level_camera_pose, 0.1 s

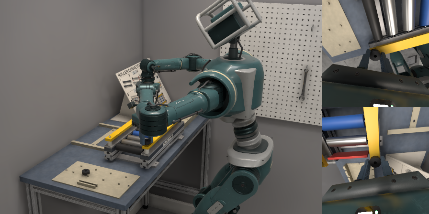R -58 659 1823, 0 100 0, -97 0 26, 31. L -50 659 1414, 0 100 0, 81 0 58, 29. Base. Camera 1586, 0 34 94, 100 -1 0
R485665706500600500403500526031 L487665604500600500581500558029 B500500500

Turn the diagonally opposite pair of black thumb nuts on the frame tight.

R485665706499600500426499568001 L487665603500600500599500514001
